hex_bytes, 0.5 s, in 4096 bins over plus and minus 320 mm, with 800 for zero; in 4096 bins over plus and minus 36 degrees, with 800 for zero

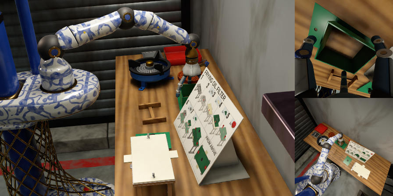R 163 869 1622, -1 100 1, 2 1 -100, 142, tips 0 -82 147, 71 41 147, -70 41 146. Base. Camera 939, -3 49 87, 100 6 0

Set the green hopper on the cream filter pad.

8008038578008008000008008098007F97FC80080A7F9800800800800
